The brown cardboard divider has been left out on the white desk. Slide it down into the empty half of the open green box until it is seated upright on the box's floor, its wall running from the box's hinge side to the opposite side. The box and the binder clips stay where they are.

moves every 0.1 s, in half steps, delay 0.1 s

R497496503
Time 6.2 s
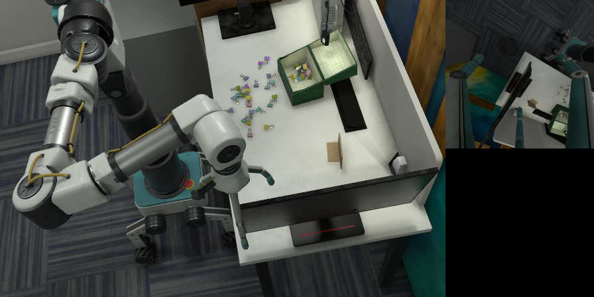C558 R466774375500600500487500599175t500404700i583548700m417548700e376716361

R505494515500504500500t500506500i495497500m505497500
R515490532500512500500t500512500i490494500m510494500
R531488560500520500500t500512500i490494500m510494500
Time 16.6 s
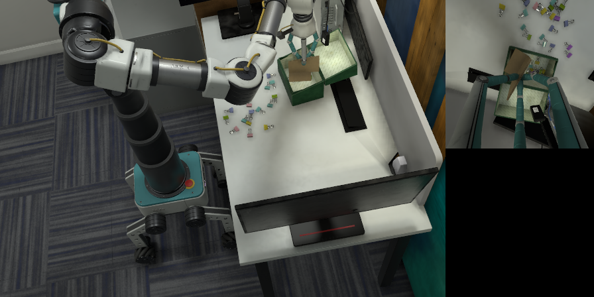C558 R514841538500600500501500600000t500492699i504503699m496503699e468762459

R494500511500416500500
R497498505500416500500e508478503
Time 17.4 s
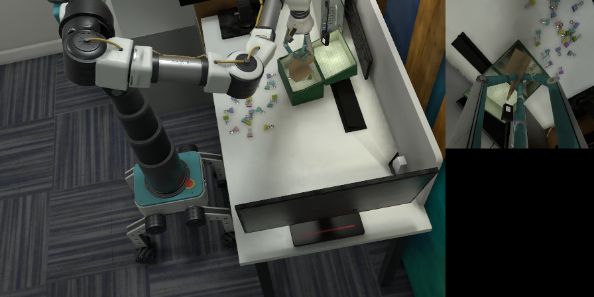C558 R513841541500600500448500585000t500492699i504503699m496503699e469759461

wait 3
R498500501
hold
hold
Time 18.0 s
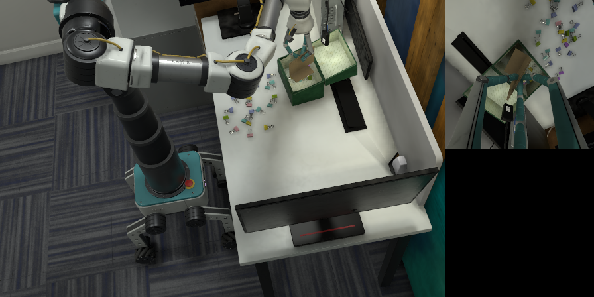C558 R513841541500600500448500585000t500492699i504503699m496503699e469759461

R498498501
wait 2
R496506501499500498500
R496516501497500497500
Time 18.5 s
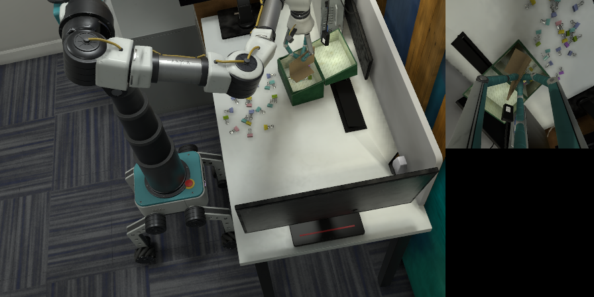C558 R513841541500600500448500585000t500492699i504503699m496503699e469759461

R496528501i485489492
R498534501
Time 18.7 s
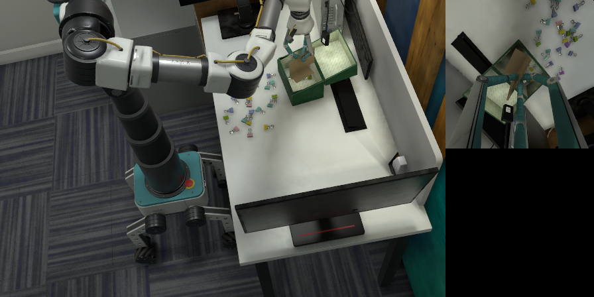C558 R513843541500600499448501585000t500492699i504503699m496503699e469760461

R498540501
R498546501500502500500
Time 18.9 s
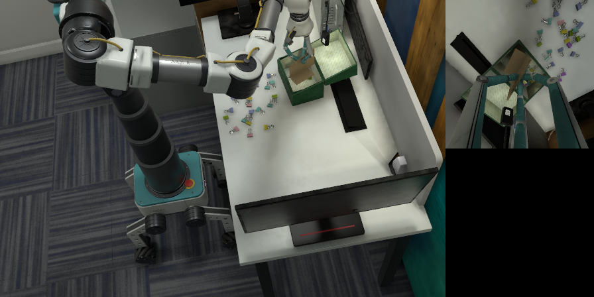C558 R513845541501600499448501585000t500492699i504503699m496503699e469760462

R498552501500506500500
R500556497499514498500
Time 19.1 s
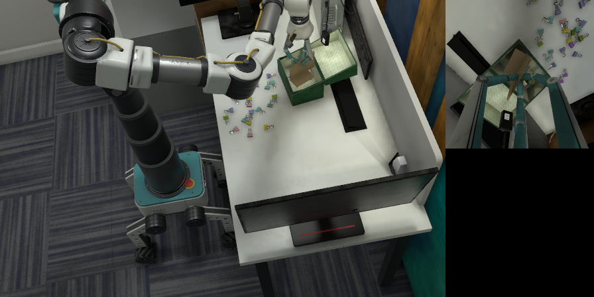C558 R513849541501600499448501586000t500492699i504503699m496503699e467763463

R499558498499522498500
R499558496500530497500
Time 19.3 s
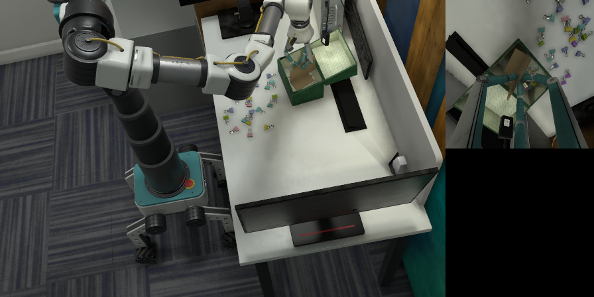C558 R513853541501600499450501587000t500492699i504503699m496503699e467764464

R499556498502532499500
R499552498502532499500
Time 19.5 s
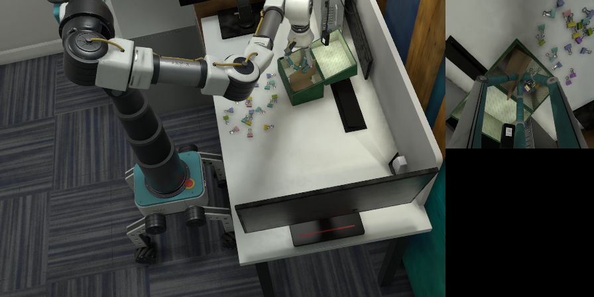C558 R513857541501600498457502590000t500492699i504503699m496503699e466767465

R499542498500528500500
R497532500500524500500
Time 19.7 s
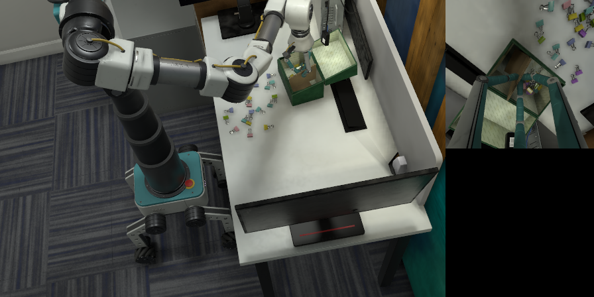C558 R513862541501600499465501594000t500492699i504503699m496503699e464769465

R498522501500516500500
R498516501500510500500
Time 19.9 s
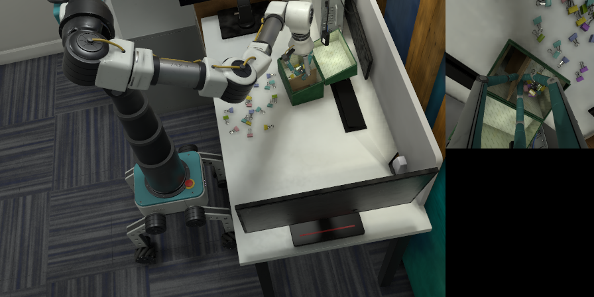C558 R514865540501600499472501596000t500492699i504503699m496503699e463771466

R498510501
hold
